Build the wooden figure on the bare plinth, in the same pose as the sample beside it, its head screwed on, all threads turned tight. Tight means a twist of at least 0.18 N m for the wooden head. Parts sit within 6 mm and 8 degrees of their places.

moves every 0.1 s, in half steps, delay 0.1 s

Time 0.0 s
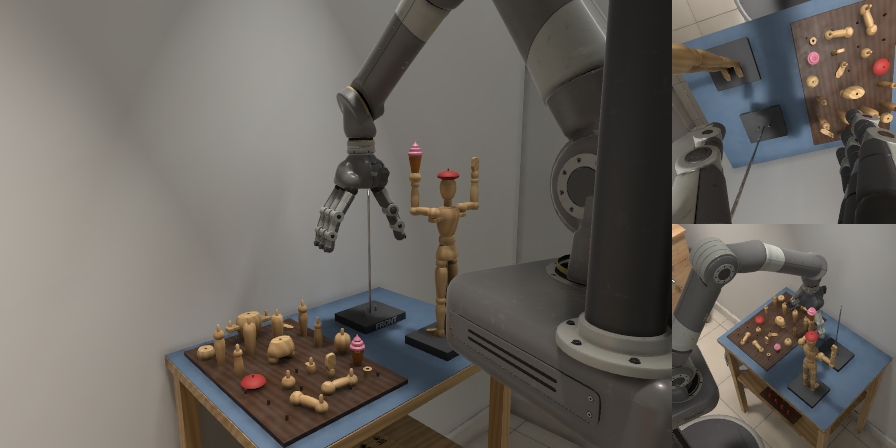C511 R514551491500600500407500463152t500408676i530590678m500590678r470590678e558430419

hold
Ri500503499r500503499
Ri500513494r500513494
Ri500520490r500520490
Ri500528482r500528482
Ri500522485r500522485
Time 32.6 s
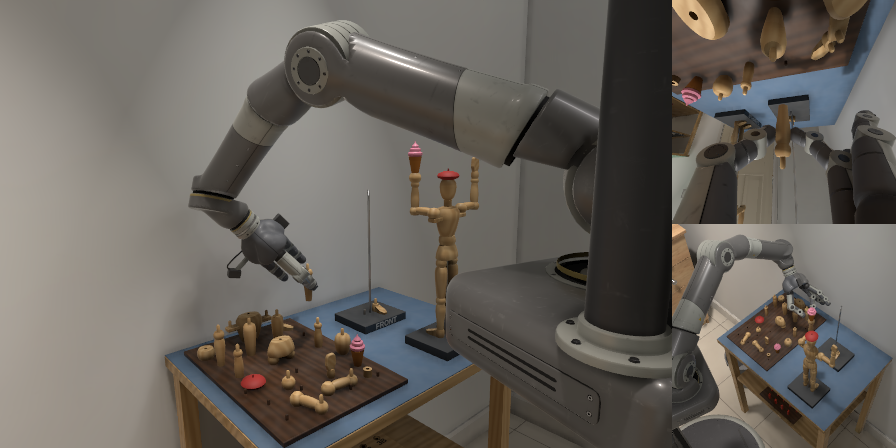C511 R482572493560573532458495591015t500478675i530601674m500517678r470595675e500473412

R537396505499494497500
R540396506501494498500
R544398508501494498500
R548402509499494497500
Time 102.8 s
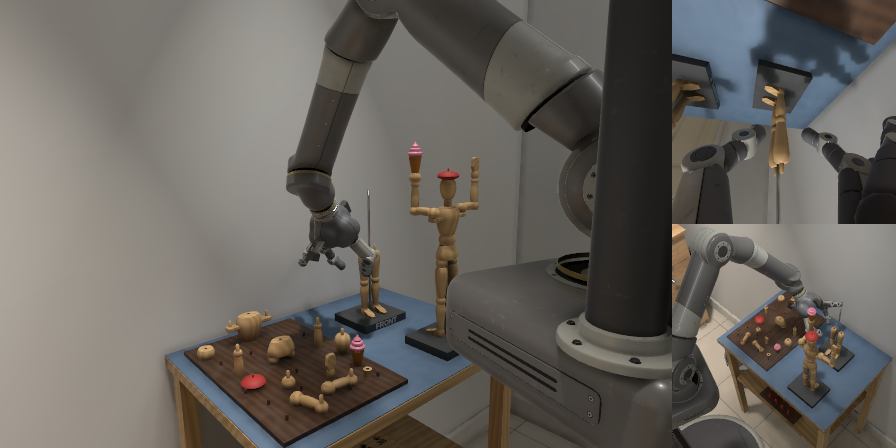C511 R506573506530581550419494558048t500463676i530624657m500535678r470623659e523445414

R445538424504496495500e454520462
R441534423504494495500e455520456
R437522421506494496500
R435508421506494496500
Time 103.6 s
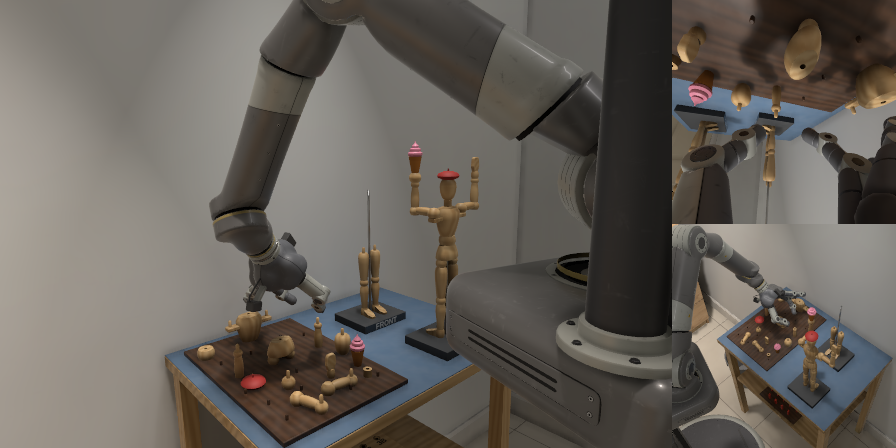C511 R479581472531575558414496551048t500463676i530625657m500535678r470623659e506452394

R459530461
R467538473501498498500
R476534483501498498500
R483526489
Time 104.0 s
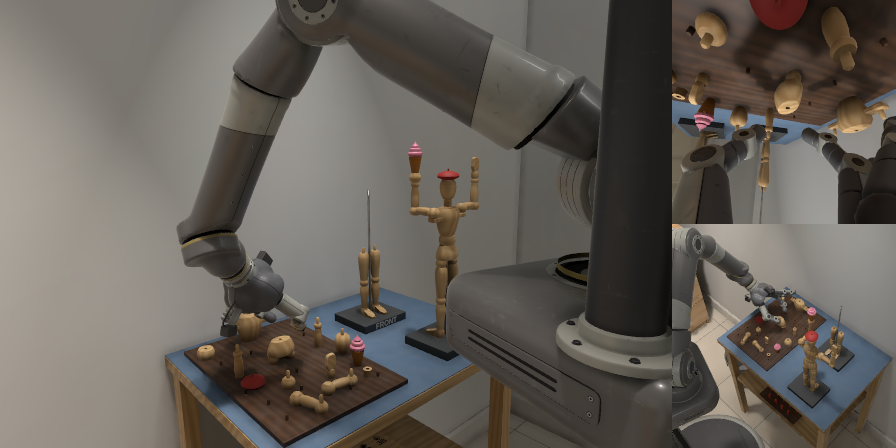C511 R470588464532573560413497550048t500463676i530625657m500535678r470623659e500458390

R489514494
R494506498
hold
hold
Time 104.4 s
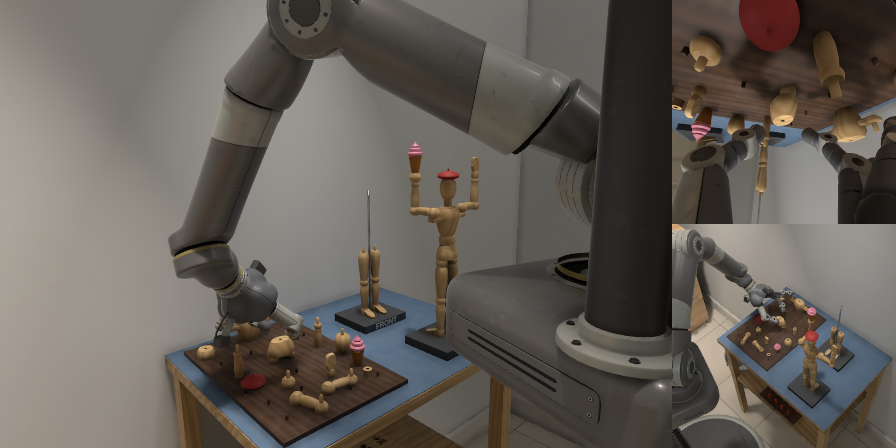C511 R468591463532573560413497549048t500463676i530625657m500535678r470623659e497462389

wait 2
R502508501
R502516501
R502522501
R500526500502498501500
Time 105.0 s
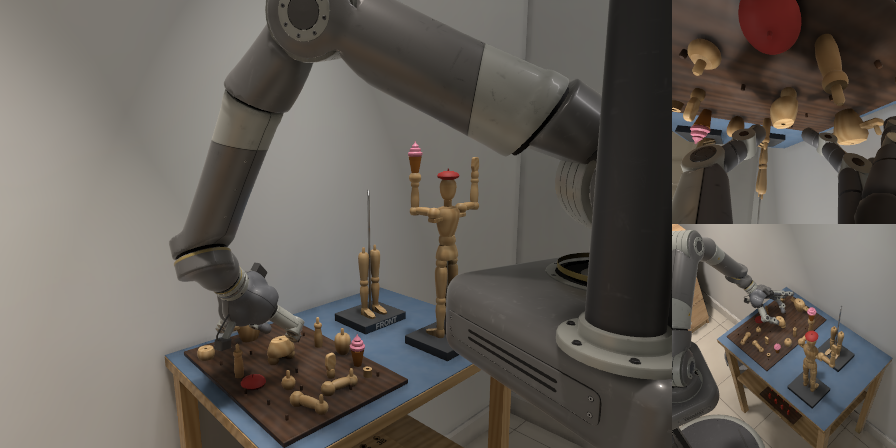C511 R469593463532573560413497549048t500463676i530625657m500535678r470623659e497463389

R500524500
R500522500
R500516500
R500512500
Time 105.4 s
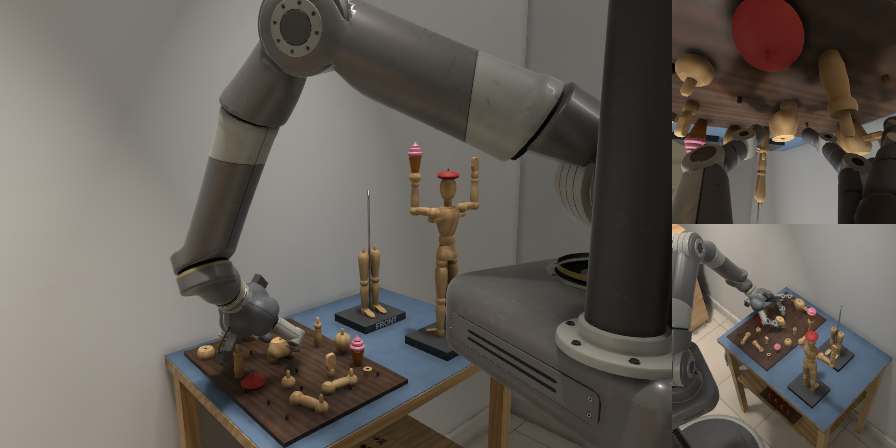C511 R468598464531573561413496549048t500463676i530625657m500535678r470623659e494467389

R500506500
hold
hold
Rt500504500m500496500r500502498
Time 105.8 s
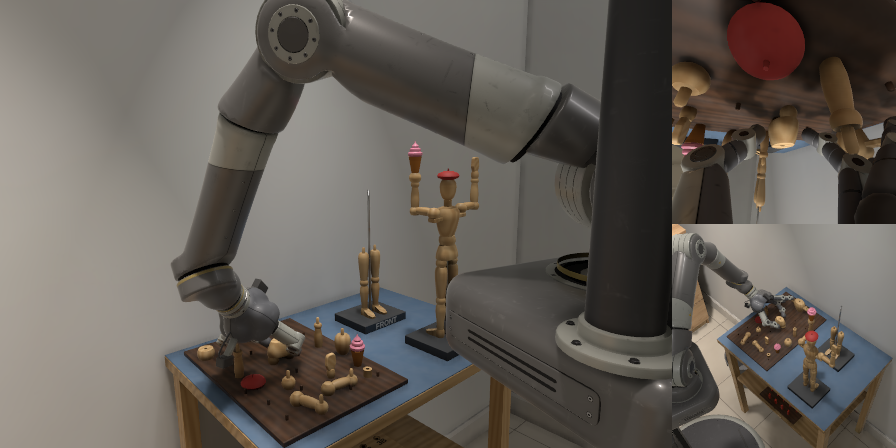C511 R469600464531573561413496549048t500463676i530625657m500535678r470623659e494468389

Rm500495500
Rt500505500m500495500
Rt500504500m500495500
Rt500504500m500495500
Rt500504500m500495500
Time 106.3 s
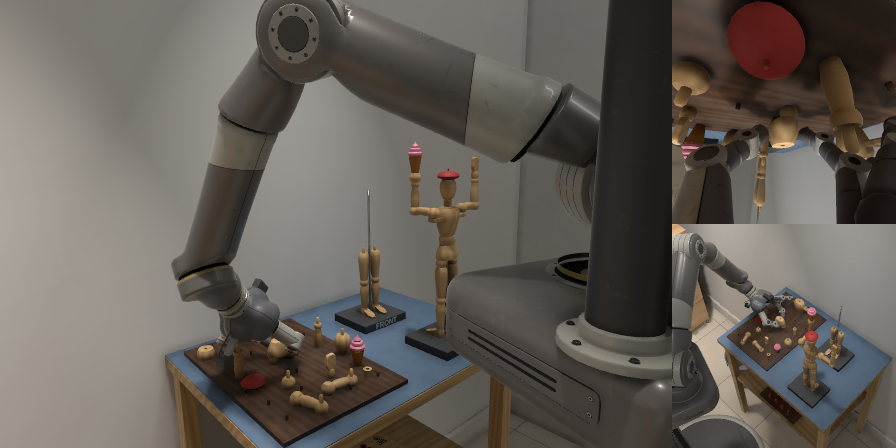C511 R469600464531573561413496549039t500468676i530625657m500529678r470622660e494468389

Rt500501500m500495500
Rt500502500m500497499
Rt500506499i500495504m500490497r500499500
Rt500511497i500493506m500484494r500496503
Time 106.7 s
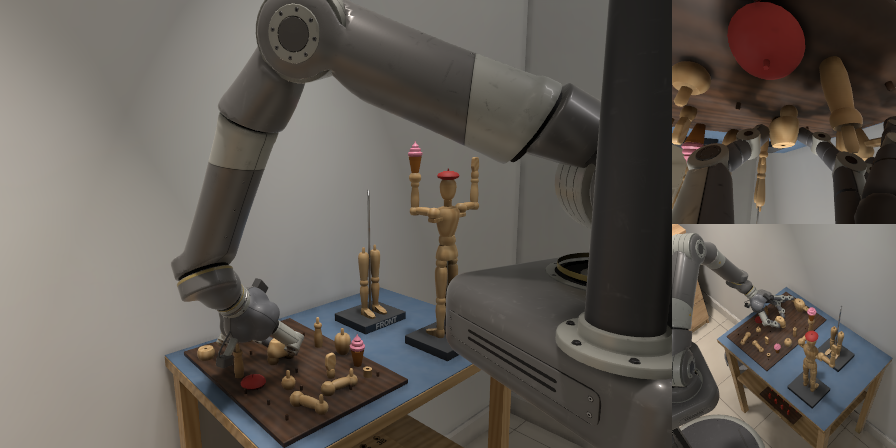C511 R469600464531573561413496549034t500469676i530625657m500526678r470622660e494468389

Rt500512496i500493506m500483494r500493506
Rt500513496i500492506m500483494r500494505
R500500500i500492506r500495503
Ri500492506r500495503
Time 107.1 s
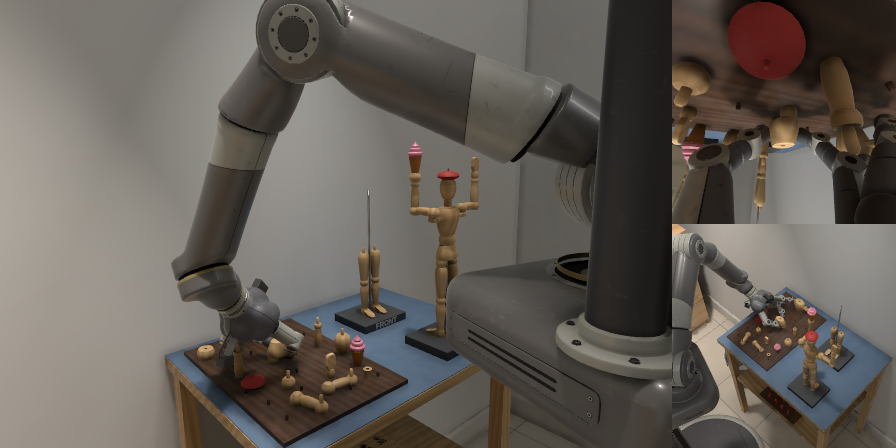C511 R469600464531573561413496549031t500470676i530616664m500525677r470613667e494468389

Ri500492505r500497502
R500498500i500492505
R500484500i500492505
R501466503i500492505r500503498
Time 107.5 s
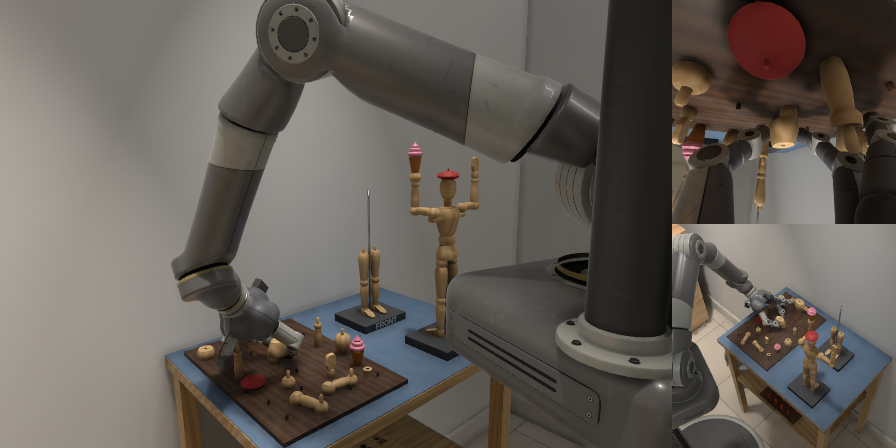C511 R469599464531573561413496549031t500470676i530606671m500525677r470605672e494468389

R508444507
R514426514
R520412520
R523406525499502497500
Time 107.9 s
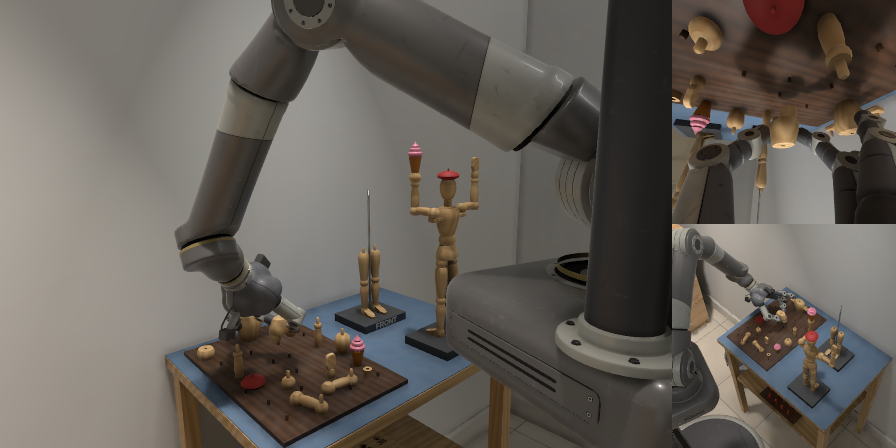C511 R470586466531573561413496548031t500470676i530600675m500525677r470605672e499459389

R526404529
R529406532500502500500
R533406533
R533406533
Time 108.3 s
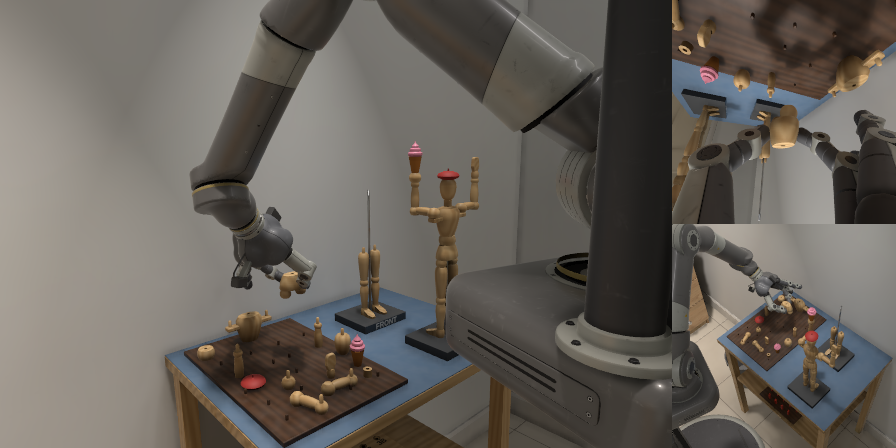C511 R476565472531573560413496549031t500470676i530599675m500525677r470605672e510446390

R534408536501502498500
R537412539
R538414542
R544416544500502500500
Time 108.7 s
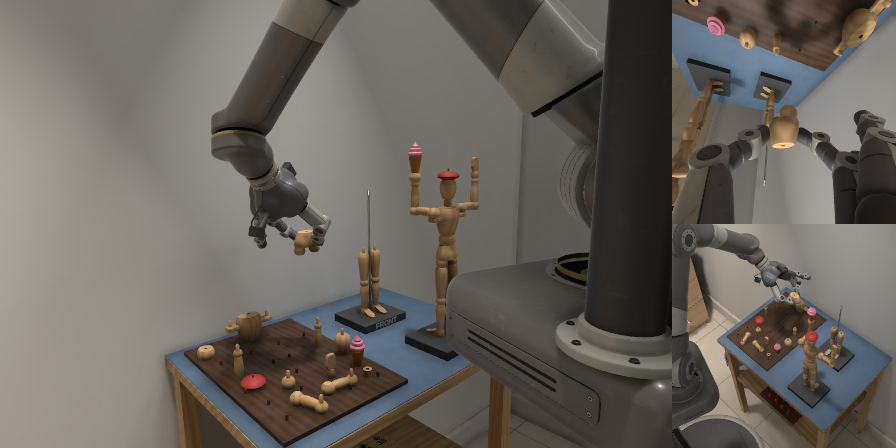C511 R484545480532573560413497550031t500470676i530599675m500525677r470605672e522435390

R549420548
R552426551501502498500
R555434554501502498500
R558440557
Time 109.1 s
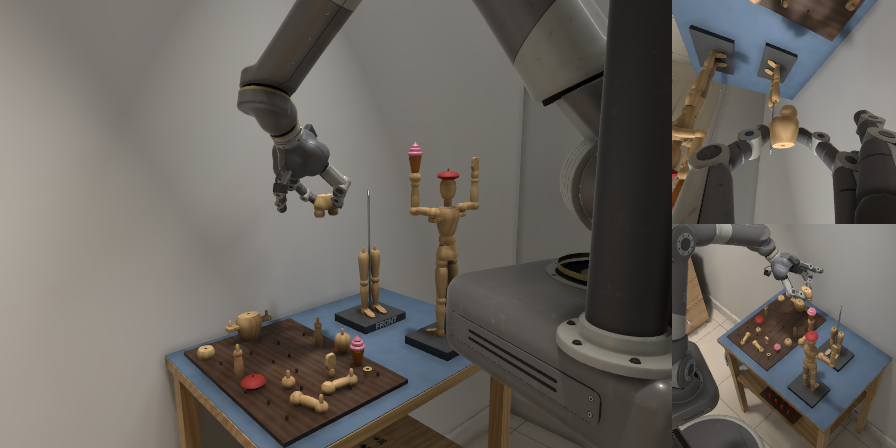C511 R495528491532573560414497550031t500470676i530599675m500525677r470605672e534428391

R565446560
R566456563
R563470561
R557484559500502500500
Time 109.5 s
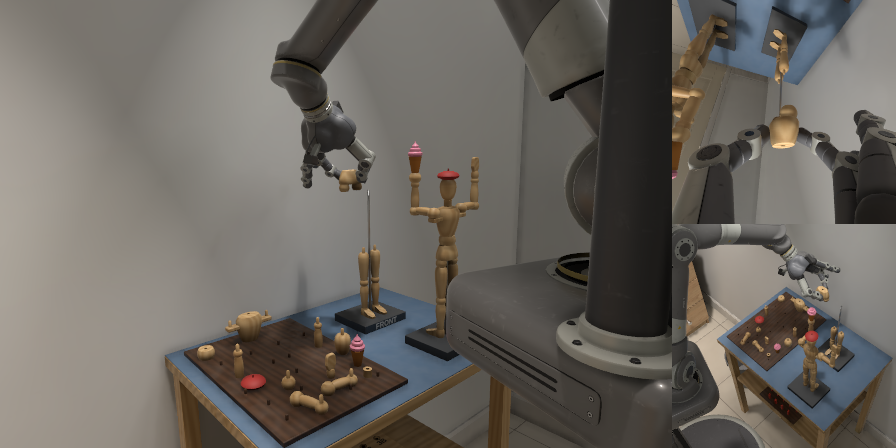C511 R509517504533573560414497551031t500470676i530599675m500525677r470605672e542425393

R544498555
R530512547
R516516538
R506510530
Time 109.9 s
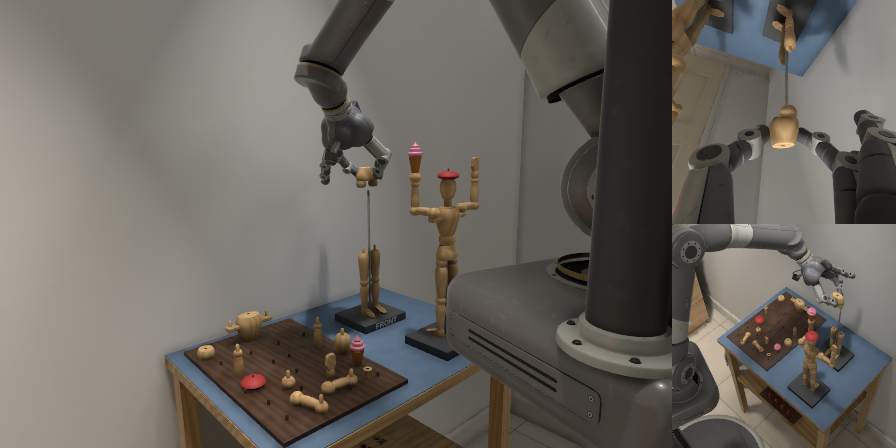C511 R517518515533574559414497552031t500470676i530599675m500525677r470605672e543426398

R504506518
hold
R501500503
hold
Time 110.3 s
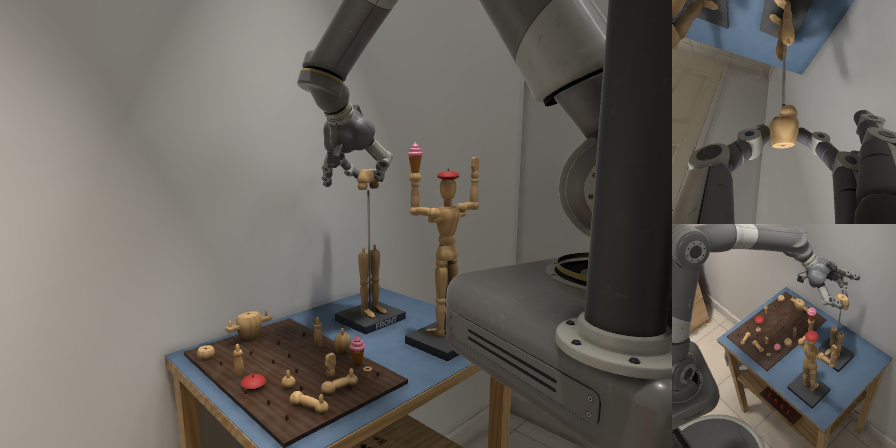C511 R518519519533573559414497551031t500470676i530599675m500525677r470605672e542427401

hold
Rm500484495
hold
R498502499
R498506499500502500500
R498508499
R500508500
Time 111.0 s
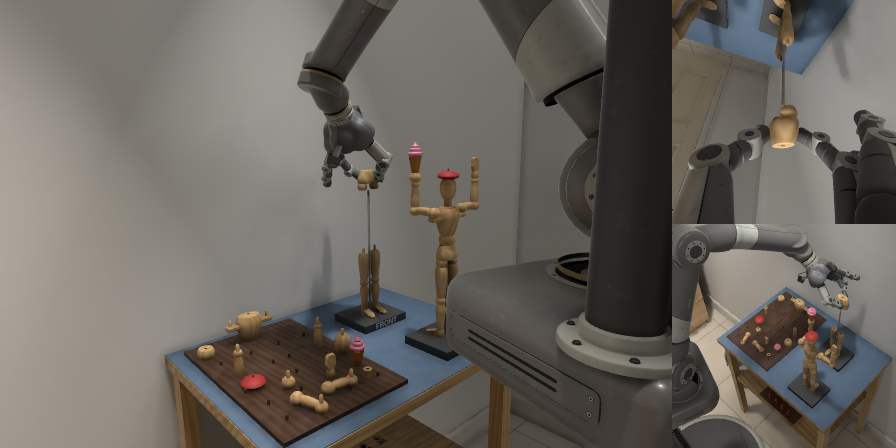C511 R518520519534573559415497552031t500470676i530599675m500525677r470605672e541428401

R503508499
R503508499
R500508500
R500510500
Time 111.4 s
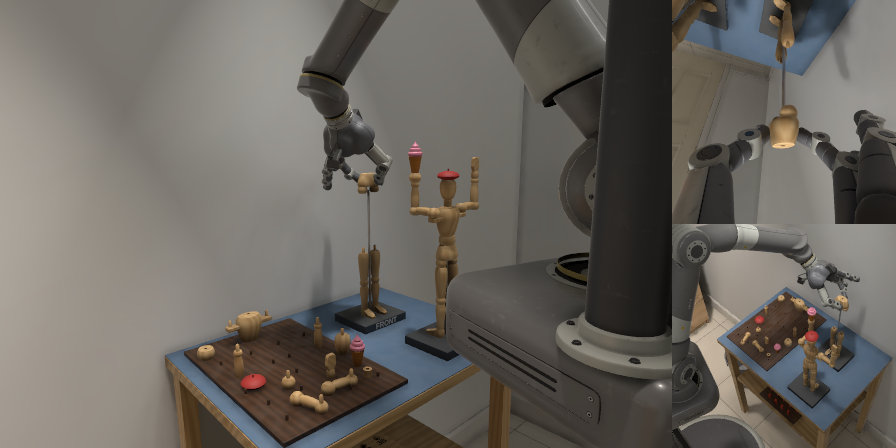C511 R518521519534573559415497552031t500470676i530599675m500525677r470605672e540428401

R500516500
R500522500
R500530500
R500534500
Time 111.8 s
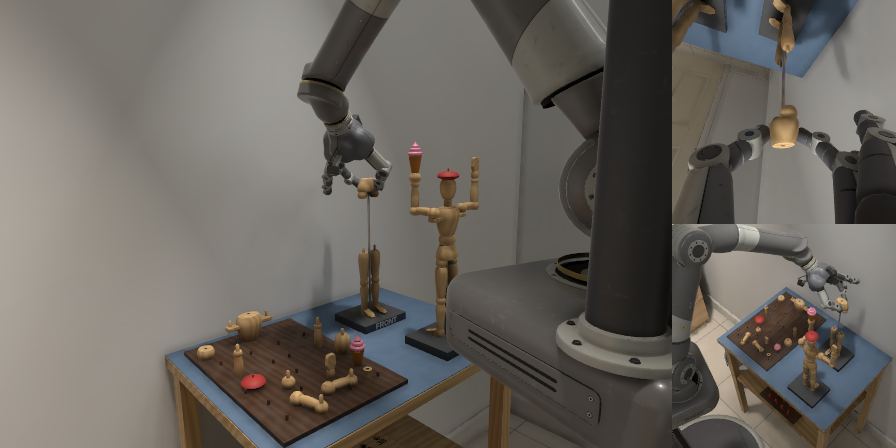C511 R518525519534573559415497552031t500470676i530599675m500525677r470605672e539429402

R500538500
R500542500
R500546500
R501546498
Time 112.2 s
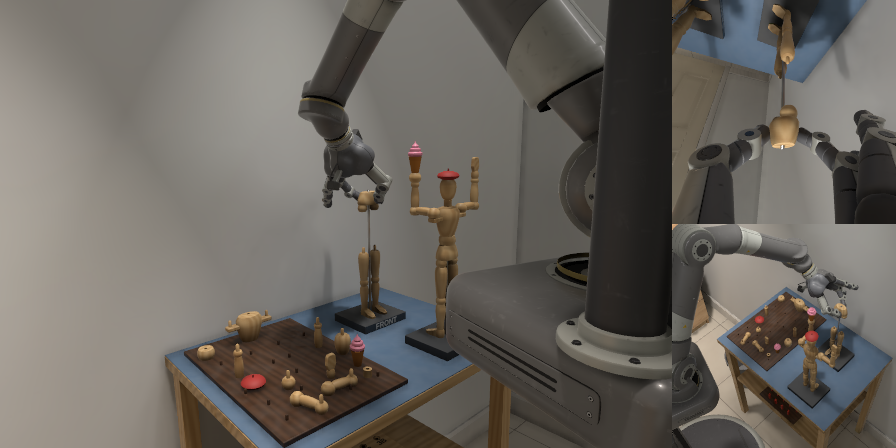C511 R518533519534573559415497552031t500470676i530599675m500525677r470605672e536431404

R500544500
R500542500
R502540501
R500536500
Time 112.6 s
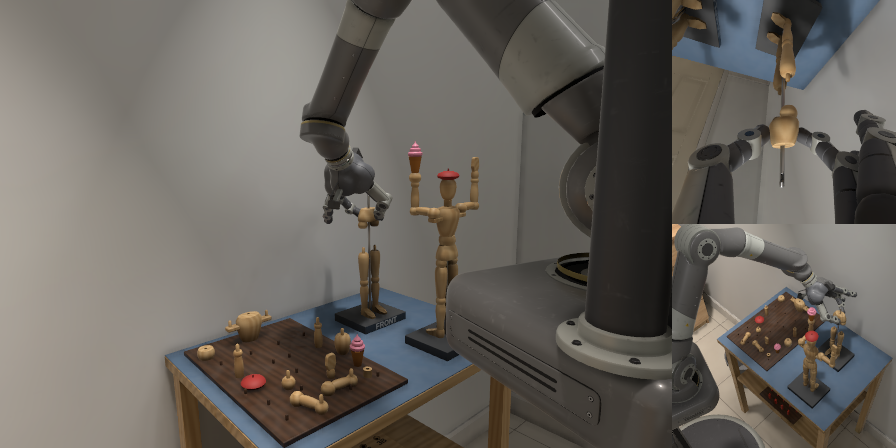C511 R518543519534573559415497552031t500470676i530599675m500525677r470605672e532435407

R501530498
R501526498
R500520500
R500514500
